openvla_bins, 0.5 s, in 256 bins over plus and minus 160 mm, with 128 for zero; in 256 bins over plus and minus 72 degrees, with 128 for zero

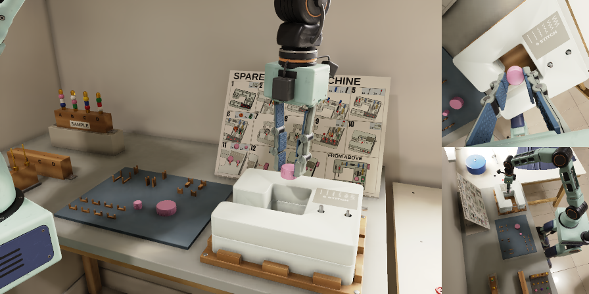R 130 27 690, 0 93 37, 76 24 -61, 30. Base. Camera 449, -2 -93 -37

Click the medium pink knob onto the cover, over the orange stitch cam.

164 147 88 128 129 129 36 128 128 128
